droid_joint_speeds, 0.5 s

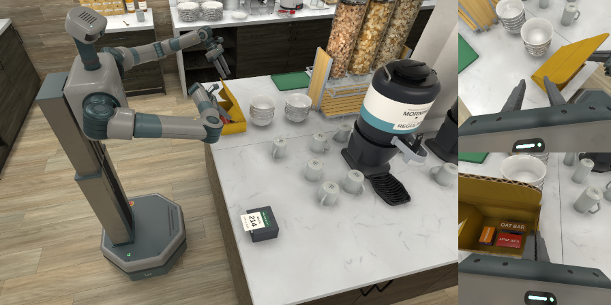R joints 72 1 -93 97 -149 94 97, 640 129 124, 65 0 -76, -1 -100 -1, 2. L joints 55 57 -36 100 -102 84 -5, 679 376 255, 40 -33 -86, -60 -80 2, 49. Torso joints 825. Base. Camera 361 -1134 1110, 16 70 -70, 98 -22 0

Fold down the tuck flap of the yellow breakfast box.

[0.00, 0.00, 0.00, 0.01, 0.00, 0.01, 0.00, 0.97, 0.51, -0.64, -0.34, -0.74, 0.25, 0.56, -0.93, 0.50, 0.000, 0.000, 0.000, 0.000]
